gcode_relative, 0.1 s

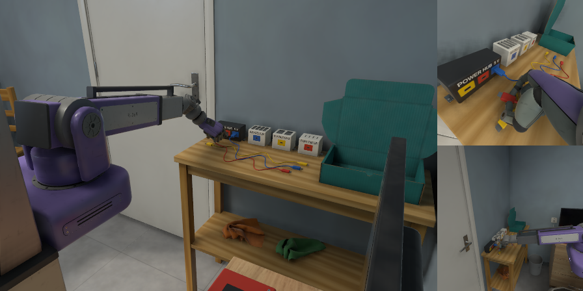R 774 43 26, 38 17 -91, 28 -96 -6, 0, tips 18 33 104, 18 62 104, 7 32 70, -8 29 64, -17 31 57. Base. Camera -327 -650 531, 79 49 -38, 52 -85 -1

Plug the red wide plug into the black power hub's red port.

G91 G1 X5.4 Y-1.1 Z-0.2 A0.5 B0.1 C-4.0 S0.0
